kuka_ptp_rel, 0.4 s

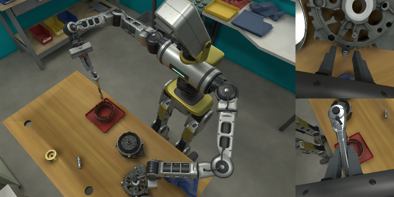R joints 78 91 -65 95 -50 91 -71, 367 -387 378, 11 64 -76, 99 -17 -1, 13. L joints 59 38 -86 85 -114 72 11, 459 192 42, 3 -2 -100, -63 -78 -1, 32. Torso joints 473. Base. Camera 656 381 1176, -39 -43 -82, -74 68 0

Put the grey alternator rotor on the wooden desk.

R: PTP_REL {A1 -0.05, A2 0.01, A3 -0.05, A4 0.01, A5 0.00, A6 -0.07, A7 -0.07}
R: GRIP(0.0)
L: PTP_REL {A1 7.29, A2 2.69, A3 1.22, A4 11.12, A5 3.34, A6 6.57, A7 6.54}
